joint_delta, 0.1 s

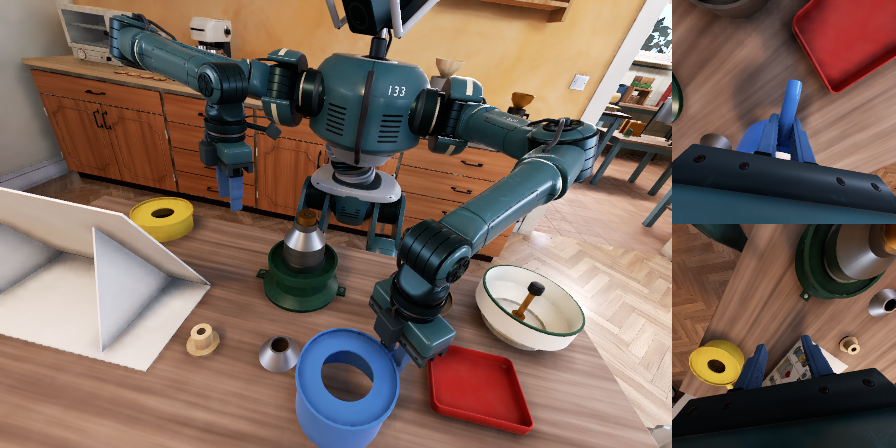R joints 114 58 -108 125 -78 86 106, 364 -221 174, 1 -1 -100, 66 75 -1, 48. L joints 97 21 -113 69 -75 73 -5, 563 129 74, 0 -1 -100, 77 64 0, 16. Torso joints 318. Base. Camera 852 41 481, -84 -8 -54, -17 98 13

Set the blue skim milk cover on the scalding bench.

R516433506485529485638500 L501502501503500499501484 B500500500
